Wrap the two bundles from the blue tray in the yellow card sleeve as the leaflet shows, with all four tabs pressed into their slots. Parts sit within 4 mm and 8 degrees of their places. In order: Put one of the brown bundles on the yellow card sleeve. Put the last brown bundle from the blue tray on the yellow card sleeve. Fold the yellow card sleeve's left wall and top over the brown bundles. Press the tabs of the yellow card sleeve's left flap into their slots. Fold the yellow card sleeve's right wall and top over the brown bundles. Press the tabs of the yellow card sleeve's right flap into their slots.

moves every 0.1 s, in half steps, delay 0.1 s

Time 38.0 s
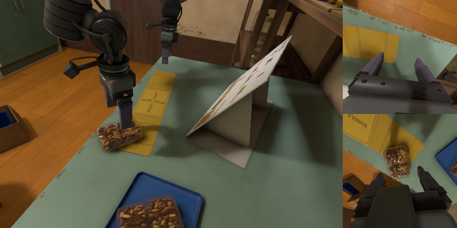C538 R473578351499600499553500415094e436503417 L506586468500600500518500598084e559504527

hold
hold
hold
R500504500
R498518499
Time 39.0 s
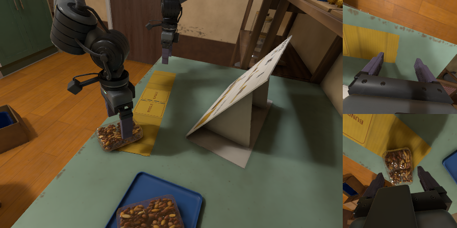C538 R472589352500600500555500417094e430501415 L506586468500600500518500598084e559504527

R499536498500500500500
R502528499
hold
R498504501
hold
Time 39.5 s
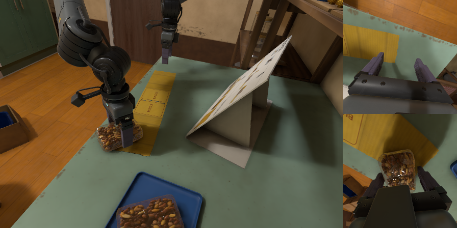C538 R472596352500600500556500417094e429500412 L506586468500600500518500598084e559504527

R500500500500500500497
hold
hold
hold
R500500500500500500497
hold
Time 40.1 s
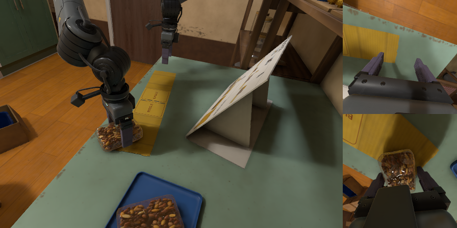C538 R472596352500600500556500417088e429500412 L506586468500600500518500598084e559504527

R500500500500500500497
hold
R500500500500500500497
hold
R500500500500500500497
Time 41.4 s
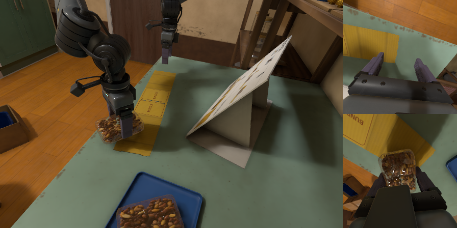C538 R473587355500600500555500416081e430500420 L506586468500600500518500598084e559504527

R525476562500530500500
R528490571500534500500
R529498577500534500500
R532500578500534500500
R531500576500536500500
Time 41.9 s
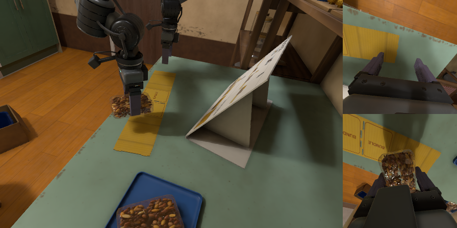C538 R481583374500600500529500404081e428496435 L506586468500600500518500598084e559504527

R531500576500536500500
R532500578500534500500
R530500579500534500500
R529502577499534498500
R528510571499528498500
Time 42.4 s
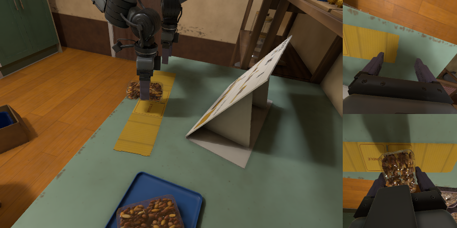C538 R489583395499600500496500400081e417489434 L506586468500600500518500598084e559504527

R525516563500522500500
R522524554
R518528547500504500500
R513526536
R509520524
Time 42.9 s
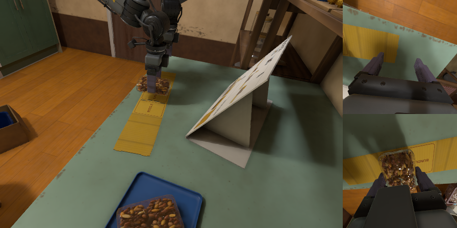C538 R495589411499600500482500402081e417492426 L506586468500600500518500598084e559504527

R506510513
hold
hold
hold
R500512500502500499496
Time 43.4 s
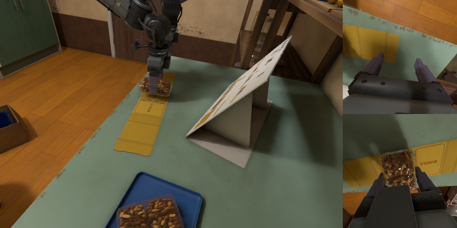C538 R496591413500600500482500402081e418492425 L506586468500600500518500598084e559504527

R500522500502500499509
R501524502
R500520500498500501514
R499512498500500500507
R499504498500500500497
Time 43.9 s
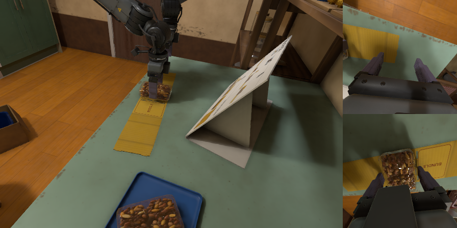C538 R496596414500600500482500402094e420494426 L506586468500600500518500598084e559504527

hold
hold
R502500499500500500496
hold
R500500500
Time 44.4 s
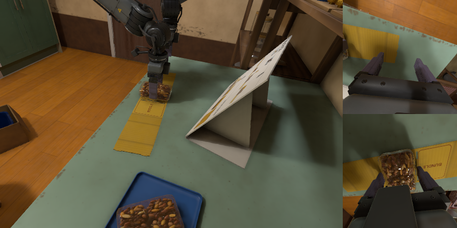C538 R496597413500600500482500402091e421494426 L506586468500600500518500598084e559504527

hold
hold
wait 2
R500478500
R499456496
R498444480500498500500
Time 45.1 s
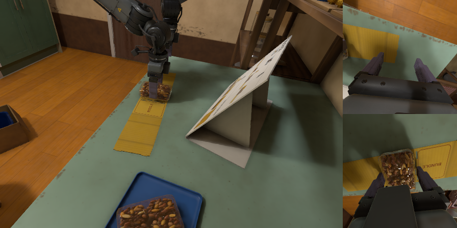C538 R496593413500600500482500402089e418492426 L506586468500600500518500598084e559504527

R501444460500496500500
R504460430500492500500
R504482403500490500500
R503494391500490500500
R501496391500488500500
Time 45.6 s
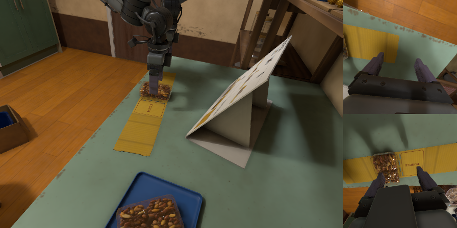C538 R496583395500600500488500401089e425494435 L506586468500600500518500598084e559504527

R501494391500488500500
R500494389500490500500
R501492391498490501500
R501492391498488501500
R500494389501488502500
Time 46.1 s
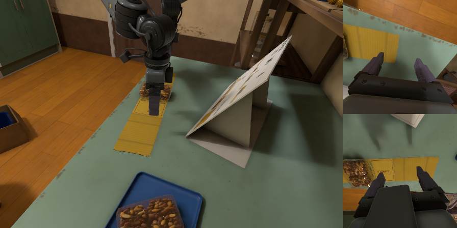C538 R497582369500600500498500400089e444503436 L506586468500600500518500598084e559504527

R503494391500490500503
R503492391498490501500
R499492392498490501500
R500494389500488500500
R502494389500488500503
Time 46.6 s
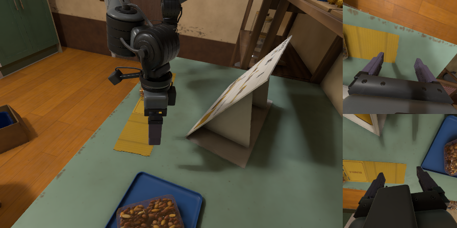C538 R497580336500600500510500400092e464510411 L506586468500600500518500598084e559504527

R503492391498490501500
R501492391498490501500
R499494392500490500500
R499492394500490500500
R502492410498490501500
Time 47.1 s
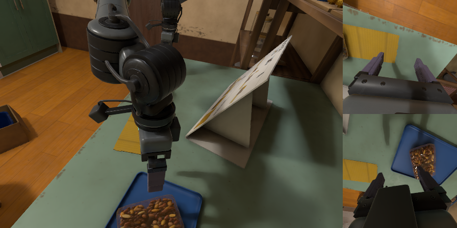C538 R498579308500600501519501402093e467506387 L506586468500600500518500598084e559504527

R502494430498492501500e508470435
R500498458
R499500477500498500500
R500500487
R500498487498498501500
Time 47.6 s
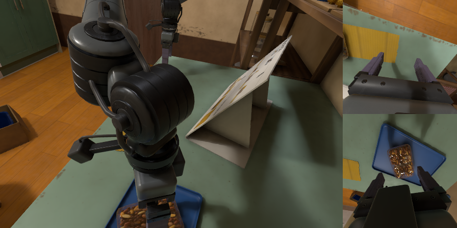C538 R498578292500600501525501403093e469499370 L506586468500600500518500598084e559504527

hold
hold
hold
hold
hold
R502518499500498500500
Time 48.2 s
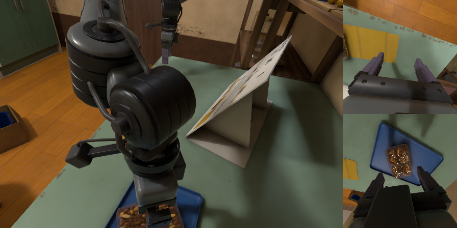C538 R498577290499600500526500403093e469498369 L506586468500600500518500598084e559504527

R504536499500494500500
R504548499500492500500
R502552499500494500500
R502550499
R502544499
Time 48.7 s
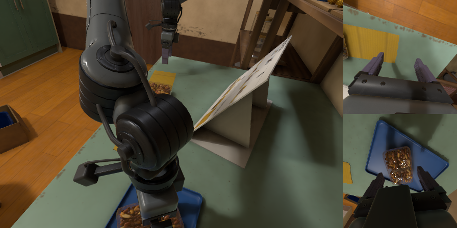C538 R499589290499600500530501405093e471494363 L506586468500600500518500598084e559504527

R500534500
R498526501
R498516501
hold
hold
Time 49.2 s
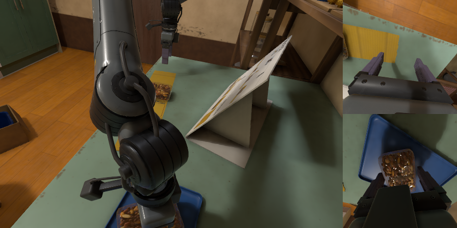C538 R499596290499600500530500405093e474491359 L506586468500600500518500598084e559504527

R500500500500498500497
hold
hold
R500500500500500500497
hold
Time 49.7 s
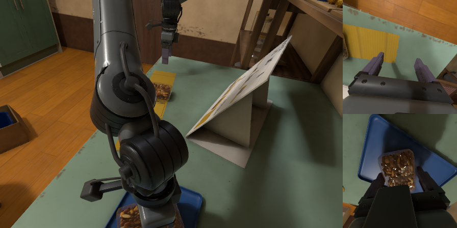C538 R499596290499600500531500405087e474491359 L506586468500600500518500598084e559504527

R500500500500500500497
hold
R500500500500500500497
hold
R500500500500500500497
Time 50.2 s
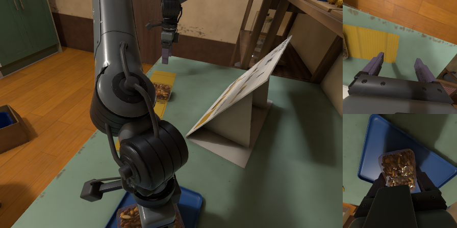C538 R499596290499600500531500405081e474491359 L506586468500600500518500598084e559504527

hold
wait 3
R501478504
R502456508
R500440515
R499432523499502498500
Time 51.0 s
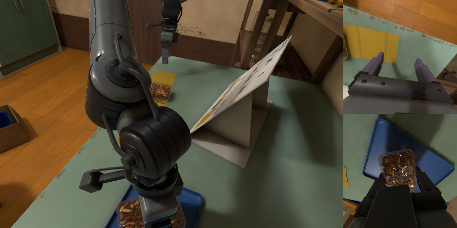C538 R499590291499600500531500405081e471494363 L506586468500600500518500598084e559504527

R497440545500506500500
R494458571502512499500
R494480592502516499500e502544606
R491494603500516500500
R492502607502516499500
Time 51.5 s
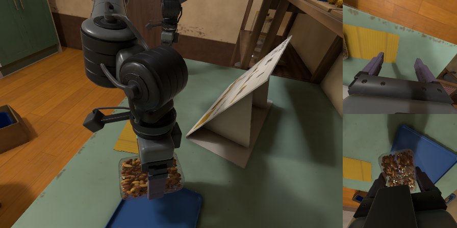C538 R498578312500600499521499402081e467507392 L506586468500600500518500598084e559504527

R492502605502518499500
R494500604501518502500
R494500606501518502500
R494502606502518499500
R494502604502516499500
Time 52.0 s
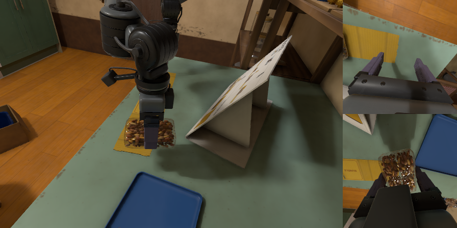C538 R495578338499600500505500400081e463510414 L506586468500600500518500598084e559504527

R494500604500516500500
R494500604500518500500
R492500605502518499500
R493502602500516500500
R495508593500514500500
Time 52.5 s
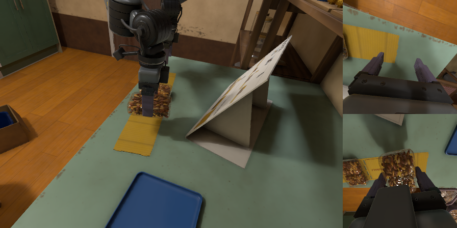C538 R493578367500600500489500401081e450504438 L506586468500600500518500598084e559504527

R493516581500512500500
R495522568
R496526556
R496524543
R498520530
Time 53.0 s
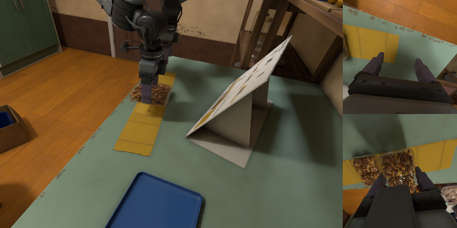C538 R492583386499600500482499402081e428495439 L506586468500600500518500598084e559504527

R499512517
hold
hold
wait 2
R501498498
R504498499 L502500499 B500500499
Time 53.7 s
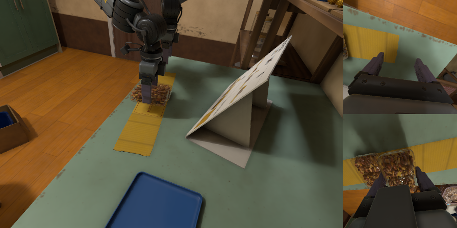C538 R492586390499600500482500402081e425494437 L506586468500600500518500598084e559504527

R508498498502498499500 L504500499500498500500 B499499497
R514500498 L506500498 B497498494
R516500497500496500500 L506500498500496500500 B496497491
R520498496 L508500498500496500500 B496497489
R525498492500496500500 L511500496500494500500 B495497487
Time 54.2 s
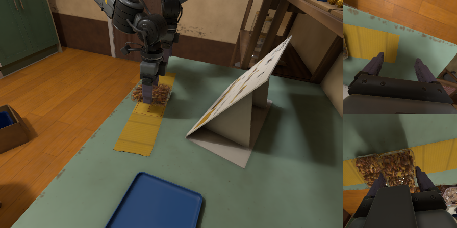C538 R492586390500600501482500402081e425495438 L506586468500600500518500598084e559504527

R532500494500494500500 L515500495500494500500 B494496485
R532500495500492500500 L514500497500494500500 B493496483
R533498491500492500500 L513500495500492500500 B492495482
R540498492500492500500 L518500498500492500500 B491495481
R542500492500492500500 L520500497500492500500 B491494479
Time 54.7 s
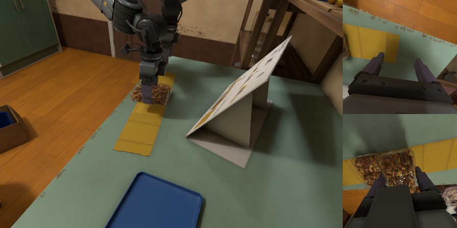C538 R492586389500600500482500402081e423499438 L506586468500600500518500598084e560503526

R545500493500492500500 L520500496500492500500 B491494478
R546498491500490500500 L519500494500490500500 B491493477
R547498492500490500500 L521500497500490500500 B491493477
R545498492500492500500 L521500497500492500500 B491493477
R546498493499492498500 L522500496500492500500e511494508 B491493477
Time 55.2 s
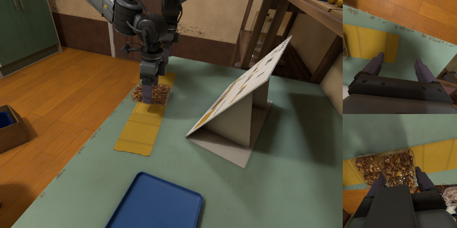C538 R492586390499600500482500402081e422504439 L506586468500600500518500598084e560501527

R546498494499490498500 L521500498500490500500 B492493477
R544500493500492500500 L521500498500490500500 B492493478
R542500493500492500500 L520500498500492500500 B492493479
R540498498500492500500 L518500499500492500500 B492494480
R537498496500492500500 L516500500500492500500 B493494481
